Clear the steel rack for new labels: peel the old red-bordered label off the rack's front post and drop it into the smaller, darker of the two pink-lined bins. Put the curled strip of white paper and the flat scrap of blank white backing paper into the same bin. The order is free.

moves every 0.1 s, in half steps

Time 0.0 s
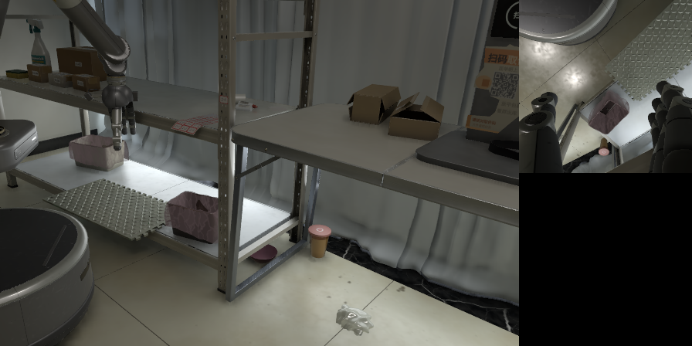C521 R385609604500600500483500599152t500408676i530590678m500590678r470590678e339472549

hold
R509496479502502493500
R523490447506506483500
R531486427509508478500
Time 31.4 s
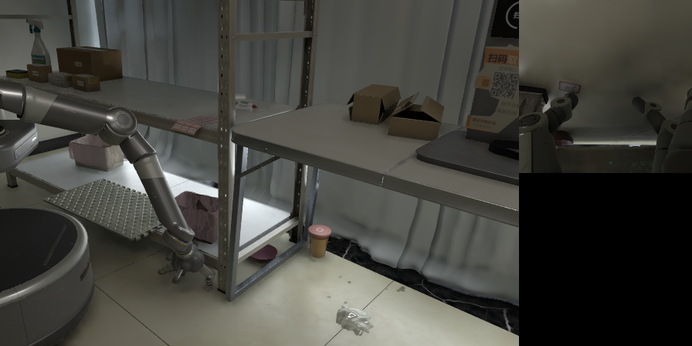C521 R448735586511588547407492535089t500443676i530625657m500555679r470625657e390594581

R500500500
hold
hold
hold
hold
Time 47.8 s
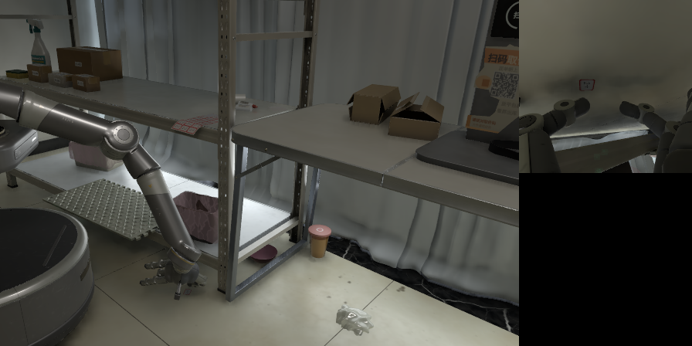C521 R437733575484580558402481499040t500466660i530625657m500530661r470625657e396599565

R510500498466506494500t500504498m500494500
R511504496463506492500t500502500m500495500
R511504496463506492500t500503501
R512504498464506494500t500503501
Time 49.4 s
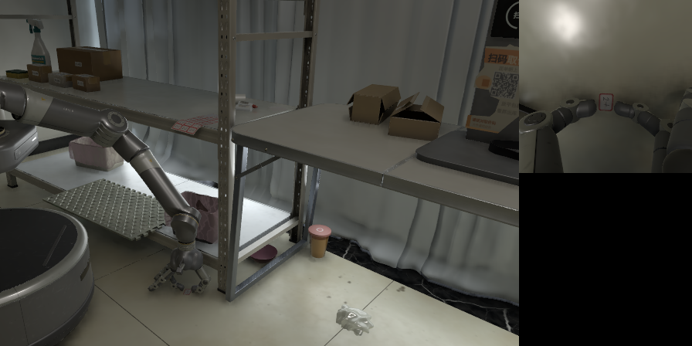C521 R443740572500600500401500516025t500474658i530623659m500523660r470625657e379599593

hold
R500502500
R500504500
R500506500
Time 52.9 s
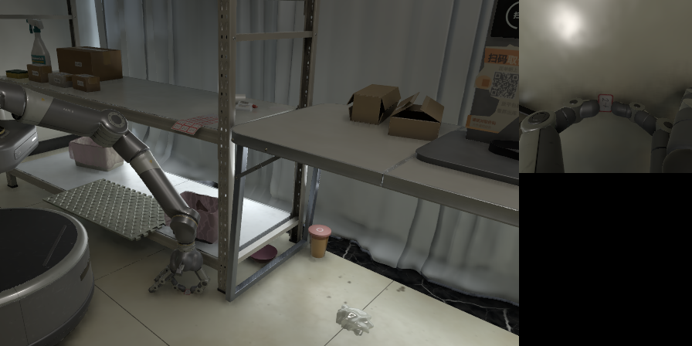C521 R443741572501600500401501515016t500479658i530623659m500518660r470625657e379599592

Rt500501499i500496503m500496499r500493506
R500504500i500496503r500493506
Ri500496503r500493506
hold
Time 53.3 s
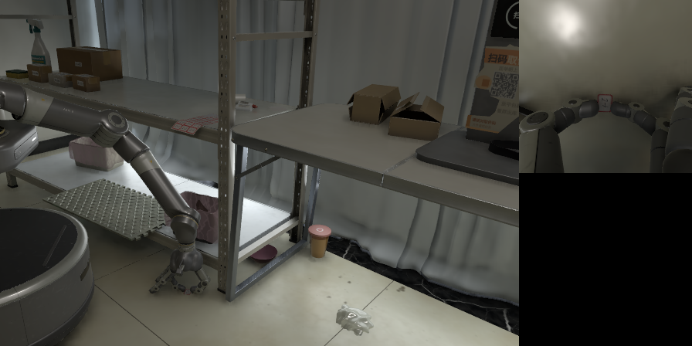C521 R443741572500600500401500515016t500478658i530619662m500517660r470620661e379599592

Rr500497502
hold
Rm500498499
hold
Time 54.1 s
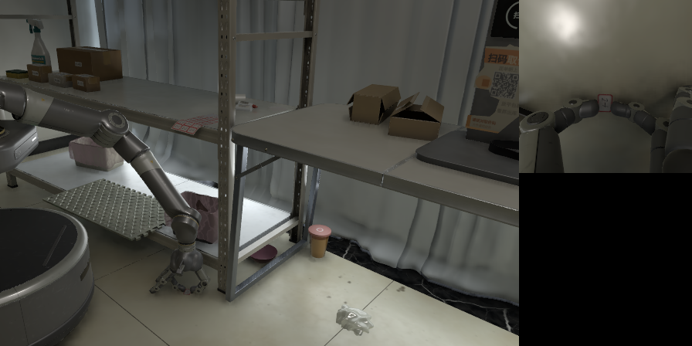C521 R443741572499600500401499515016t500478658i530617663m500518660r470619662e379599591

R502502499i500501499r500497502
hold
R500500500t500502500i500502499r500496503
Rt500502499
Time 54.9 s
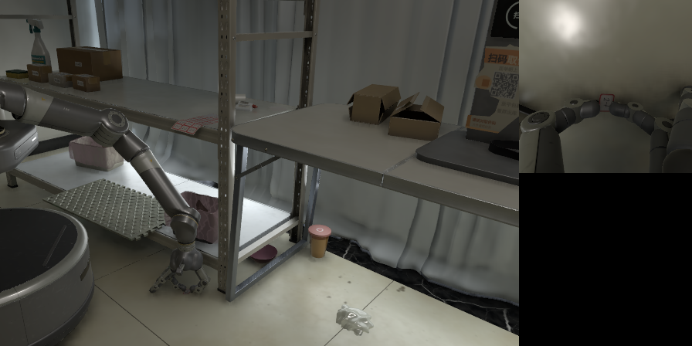C521 R443740572500600500401500515012t500480657i530619662m500515659r470617663e379599592

Rt500501500r500501499
Ri500498501m500499500r500501499
R500500500i500498502r500499501
Rt500501500r500498501
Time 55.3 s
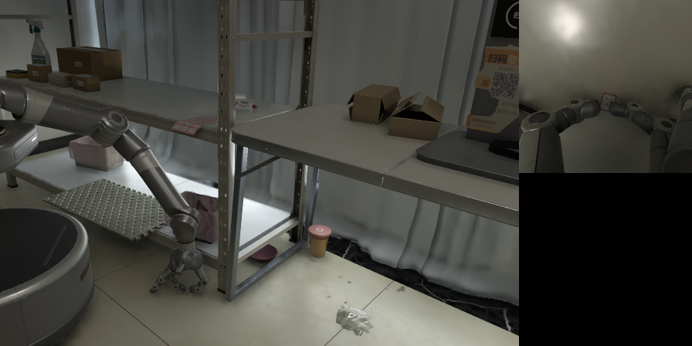C521 R443740572501600500401501515011t500480657i530617663m500515659r470617663e379598593

Rm500499500
Rt500505501i500508493m500496501r500509493
hold
Rt500505500m500496500
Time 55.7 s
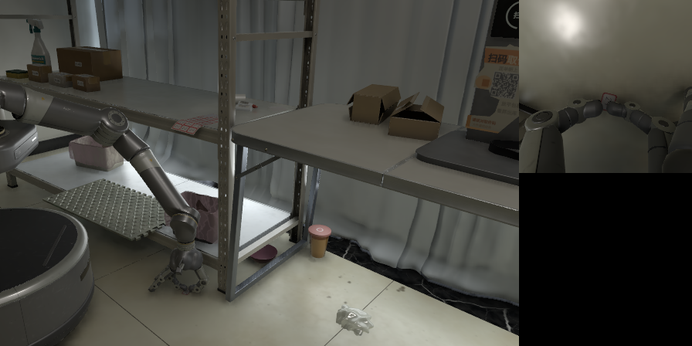C521 R443740572501600500401501515003t500484658i530623658m500511660r470624658e379598593

Rt500505500m500495500
Rt500497500m500505500
R500500500500502500500t500489500m500513500r500502498
R501500502500506500500
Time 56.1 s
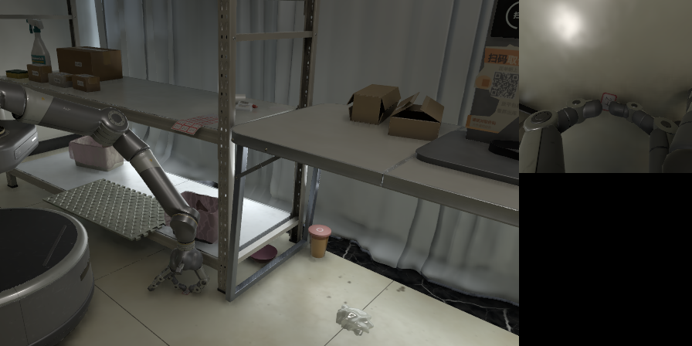C521 R443740572501600500401501517013t500481658i530624657m500517660r470623659e379598593

R499500503500510500500
R500500504501514502500
R500500504501514502500
R500500504500514500500
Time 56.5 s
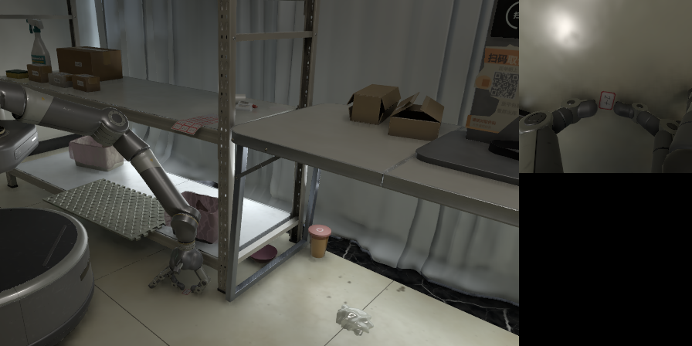C521 R443740573500600500404500526023t500476658i530624657m500522660r470623659e379598592

R500500504500514500500
R500500504500514500500
R499500503500510500500
R501500502500508500500
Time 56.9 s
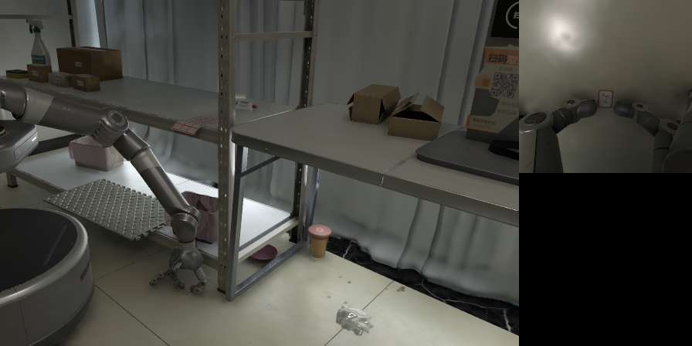C521 R443740574500600500406500535023t500475658i530624657m500522660r470623659e379598593

hold
R500500500
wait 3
R500502500
R500504500
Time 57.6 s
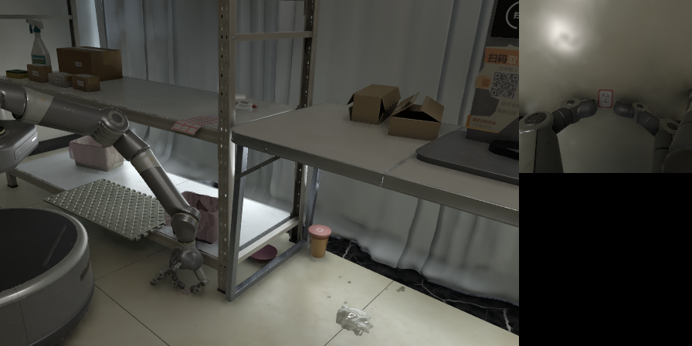C521 R443741574500600500407500537023t500475658i530624657m500522660r470623659e379598593

R500504500
R499504498
R499504498
R500504500
R500506500
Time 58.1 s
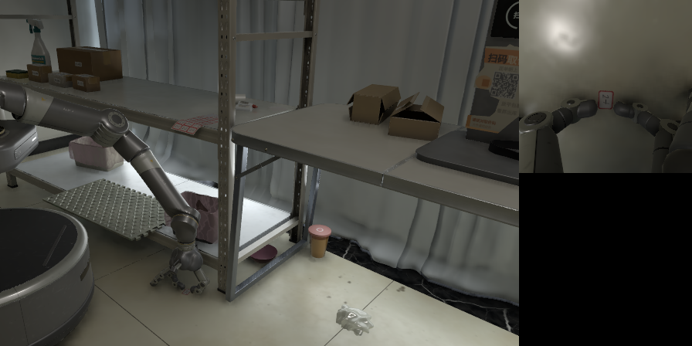C521 R443741574500600500407500537023t500476657i530624657m500523659r470623659e379599592

R500500500
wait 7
R500502500
R498504501
hold
hold
Rt500506500m500496500r500502498
hold
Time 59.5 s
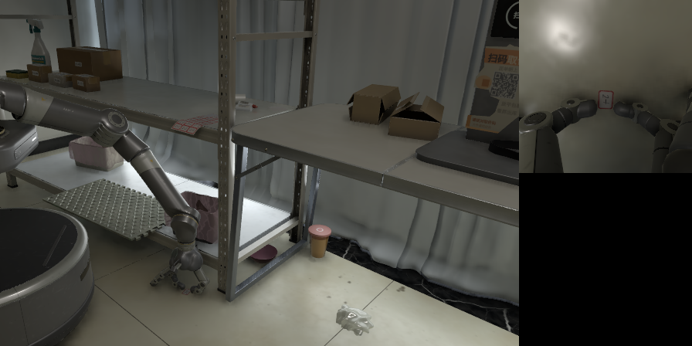C521 R443741574500600500407500537022t500476658i530624657m500522660r470623659e379599592

Rm500496500
Rt500503500m500496500
Rt500503501m500496501
Rm500496501
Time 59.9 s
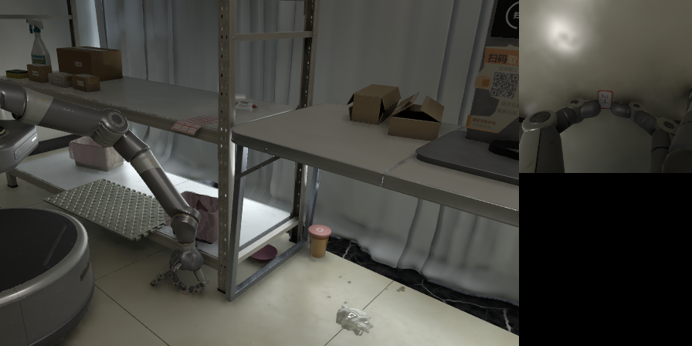C521 R443741574500600500407500537013t500481658i530624657m500517660r470622659e379599592

Rt500503500m500495500
Rt500504500m500495500
Rm500499500
Rt500504500
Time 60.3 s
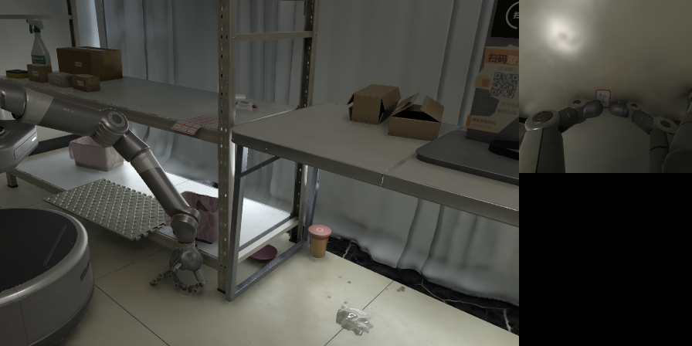C521 R443741574500600500407500537007t500484658i530624657m500514660r470622659e379599592

Rt500504500m500501500
R499502498t500504500
Rt500504500
Rt500504500
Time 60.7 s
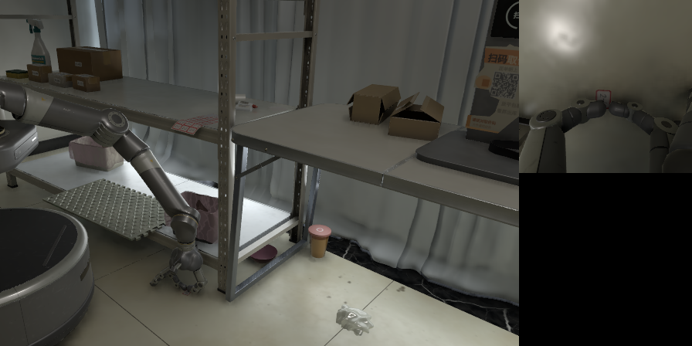C521 R443741574500600500407500537002t500489657i530624657m500515660r470622659e379599592

R500504500t500499500i500498502m500497499r500501499
Ri500495504r500499501
Rt500499500i500494505r500498501
Ri500493505r500498502
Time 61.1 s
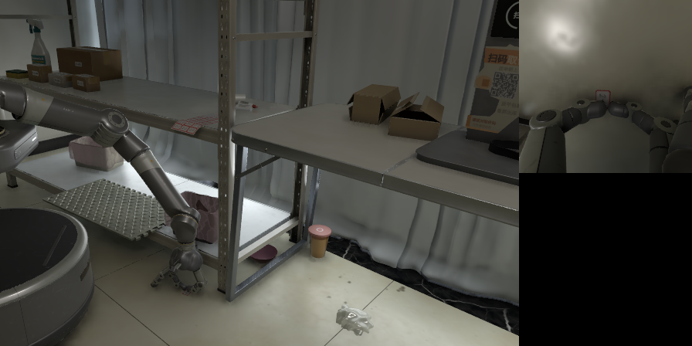C521 R443741574500600500407500537001t500489657i530620660m500513659r470621660e379599592

hold
Ri500495504r500495504
Ri500496503m500499500r500497502
R500500500500500500500t500502499m500496498
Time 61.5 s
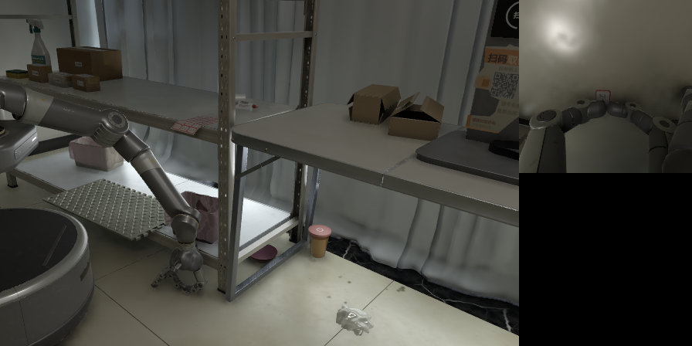C521 R443741574499600500407499537000t500489657i530618662m500512659r470619662e380599592

R500496500499500498500t500506496i500495504m500489494r500495504
R502496499t500511493i500494504m500482489r500492506
Rt500512492i500492505m500481488r500492506
Ri500492505r500492506
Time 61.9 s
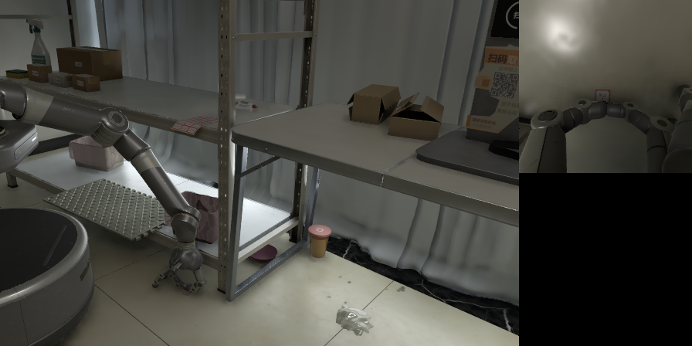C521 R443740574499600500407499536000t500492655i530613665m500508657r470615665e380598592

R500500500500500500500i500492505r500492505
Rt500510493i500492505m500483489r500492505
Rt500509493i500492505m500484489r500492505
Ri500493504r500492505
Rt500508493i500493504m500485489r500492505
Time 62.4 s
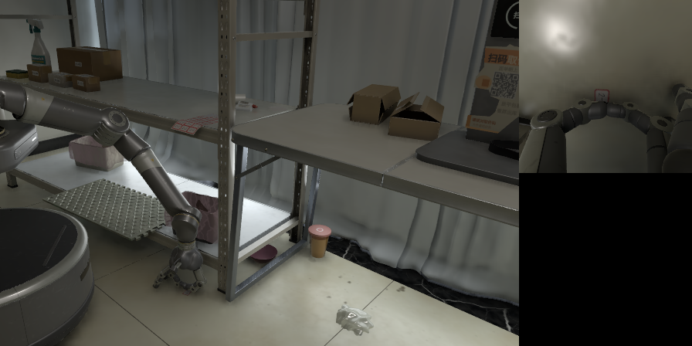C521 R442740574498600501407498536000t500491655i530609668m500508657r470610668e380598592

R500500500500500500500t500505496i500492505m500490493r500492505
Rt500501498i500492505m500496497r500492505
Rt500497500i500492504m500502500r500492505
Rt500494502i500492504m500507503r500492505
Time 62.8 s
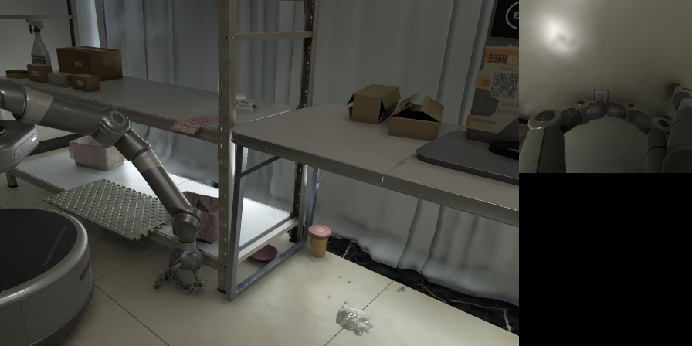C521 R442740574496600501407496536000t500489655i530604671m500510657r470607671e381598591

R503504501499500496500t500494502i500494503m500507503r500494503
R504504500497502492500t500490503i500501500m500510503r500501499
R504506499496502489500t500483503i500512493m500516502r500506496
Rt500481502i500519487m500517501r500513491
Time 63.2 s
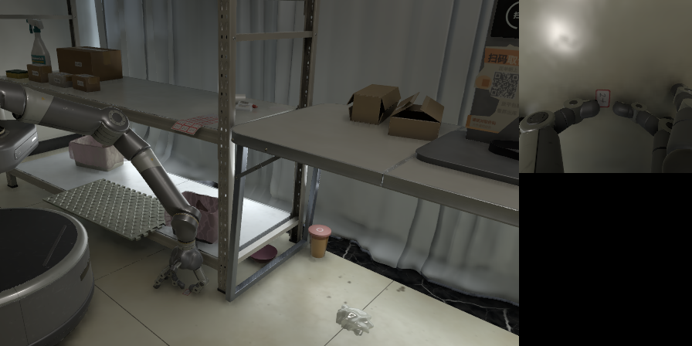C521 R443740574499600500407499537025t500476658i530612667m500524660r470611667e380597592

Rt500485501i500514491r500511492
R498502501t500492501i500511491m500505500r500510492
Rt500497500i500504496r500508493
Ri500502498r500505495
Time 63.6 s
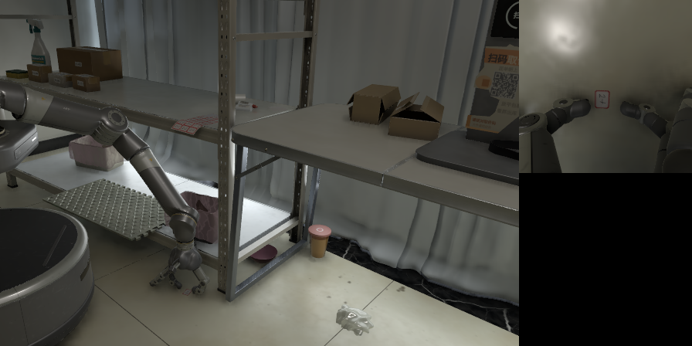C521 R442740574501600499407501537043t500465658i530622659m500532660r470624658e379598593

Rt500501500i500503497m500499500r500502498
Rt500501500r500502498
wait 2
R497498499t500501500m500499500
hold
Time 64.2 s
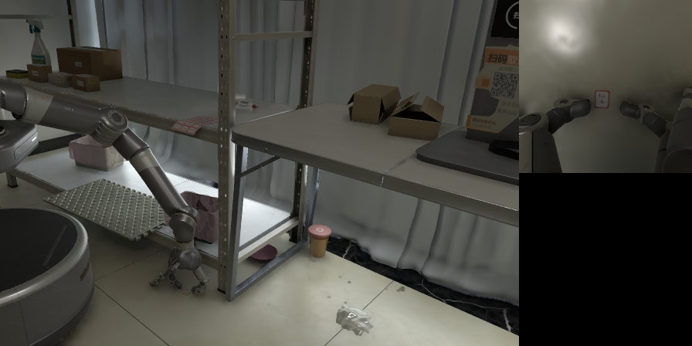C521 R442740573501600499407501537041t500466658i530623659m500531660r470623658e379597594

hold
Rr500502498
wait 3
R500502500
R500504500
R500506500
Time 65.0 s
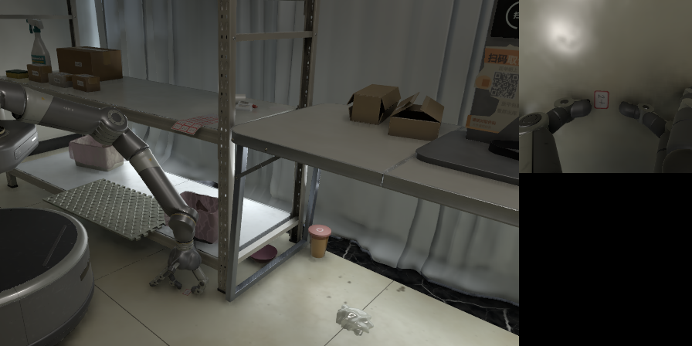C521 R442741574501600499407501537040t500467658i530623659m500531660r470623659e379598593

hold
R500504500
R500506500
R500500500
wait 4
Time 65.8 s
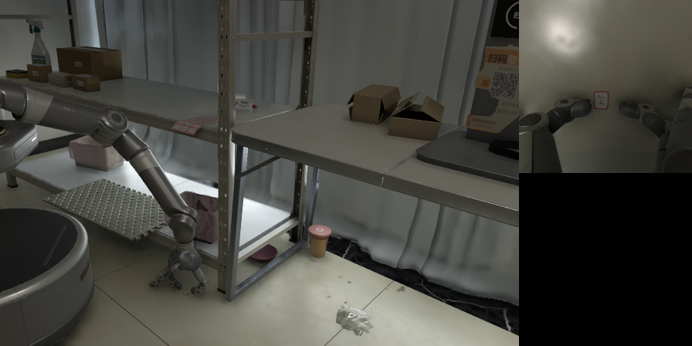C521 R442741574501600499407501537040t500467658i530623659m500530660r470623659e379598593

hold
hold
R502502499
R502506499m500500501
R500508500
R500508500
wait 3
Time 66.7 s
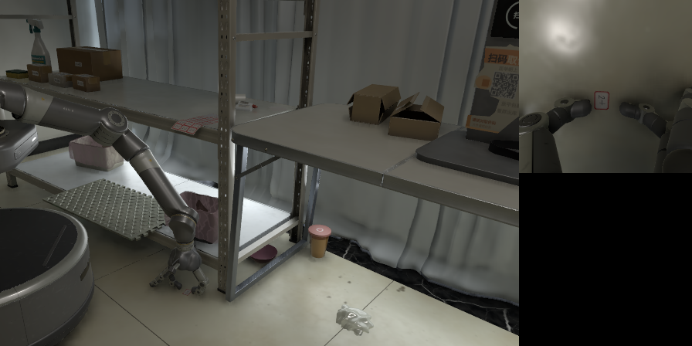C521 R442741574501600499407501537041t500467658i530623659m500531659r470623659e379598593

R496508501m500499502
R494508502
Rt500501500
hold
Rm500501503r500502498
hold
Rm500502503r500503497
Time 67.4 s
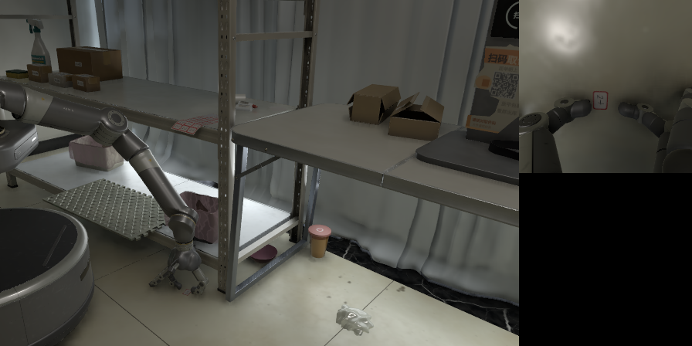C521 R442741574501600499407501537039t500467658i530623659m500529659r470622659e379598593

R494508502
R492508503
Rm500504503r500504496
Rt500501500
Ri500502498m500506503r500504495
Ri500503497r500505495
Ri500502498m500507504
R492508503r500505494
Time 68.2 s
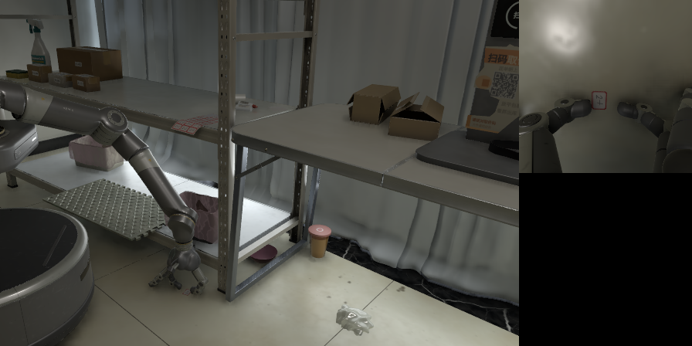C521 R441741574501600499407501537037t500467658i530623659m500528659r470623658e378598594

R491508503i500503497m500508504r500504496
Rm500509504r500503497
hold
Ri500504496m500510504r500503497
Rm500510504
Ri500505495m500511504
R491510503
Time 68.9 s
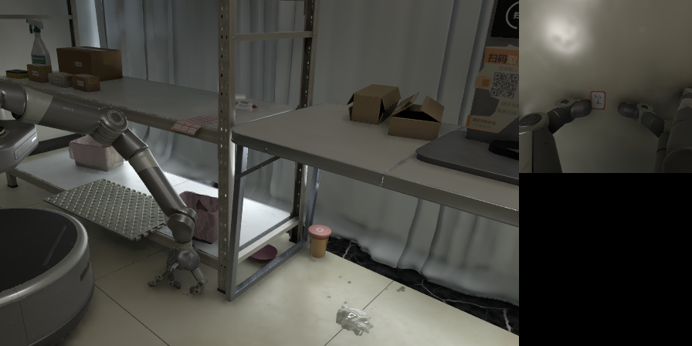C521 R441741574501600499407501537038t500467658i530623659m500529659r470623658e378598594

R489510504i500505494m500511504
Ri500505494
Ri500505495m500511505
R491510503500500500500i500504496
hold
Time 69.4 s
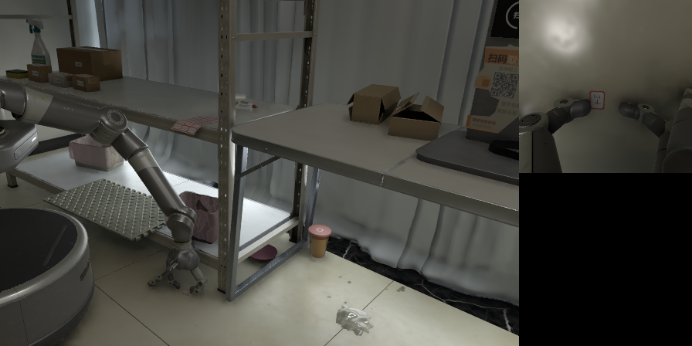C521 R440741574501600499407502538040t500466658i530624658m500530659r470623658e378597594

Ri500503497m500511505
R489510504t500503499
R487512505
Ri500503497m500512505
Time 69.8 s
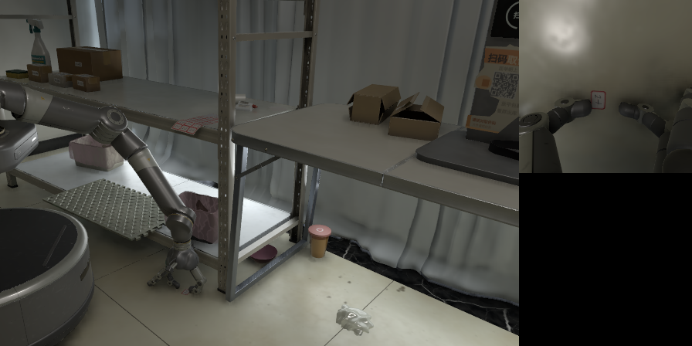C521 R440741575501600499407501537038t500468658i530623658m500529659r470623658e377597595

Rt500499500r500502498
hold
Rm500513506
R500500500
R496500501m500514506r500503497
R492502501r500504496
